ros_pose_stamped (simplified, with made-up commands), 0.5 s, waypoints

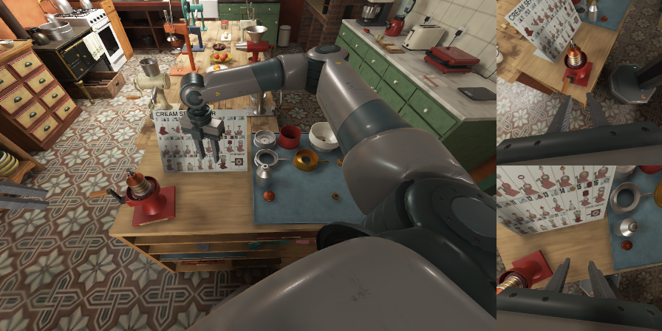R 590 -163 1085, 0 0 -100, -77 -64 0, 46. L 649 316 1131, 4 -50 -86, -100 -8 0, 36. Base. Head -32 50. Camera 122 -39 1600, 54 -34 -77, -53 -85 0
right_pose: {position: {x: 0.5897, y: -0.1633, z: 1.0849}, orientation: {x: -0.905, y: 0.425, z: -0.002, w: 0.002}}
right_gripper: {position: 0.0455}
left_pose: {position: {x: 0.6490, y: 0.3160, z: 1.1313}, orientation: {x: 0.711, y: -0.653, z: 0.191, w: 0.177}}
left_gripper: {position: 0.0357}
base: {forward: 0.0000, left: 0.0000, turn_left: 0.000}
head: {pan: -0.554, tilt: 0.881}

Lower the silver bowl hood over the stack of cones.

right_pose: {position: {x: 0.5314, y: -0.3608, z: 1.0180}, orientation: {x: -0.905, y: 0.425, z: 0.000, w: -0.001}}
left_pose: {position: {x: 0.6489, y: 0.3154, z: 1.1316}, orientation: {x: 0.711, y: -0.653, z: 0.191, w: 0.177}}
head: {pan: -0.553, tilt: 0.880}
